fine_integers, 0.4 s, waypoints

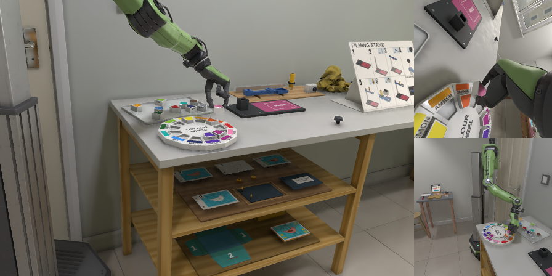R 306 -601 89, -41 -10 -90, 33 -94 -5, 18, tips 15 24 124, 16 68 125, 6 45 62, -10 43 56. Base. Camera -992 -649 488, 92 6 -38, 9 -99 6
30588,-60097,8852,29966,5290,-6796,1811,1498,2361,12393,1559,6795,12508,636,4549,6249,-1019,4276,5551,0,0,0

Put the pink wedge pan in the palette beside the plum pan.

23734,-62093,7452,30275,1066,-7331,291,1605,3731,12089,1708,5552,12206,638,4557,6252,-1015,4195,5607,0,0,8
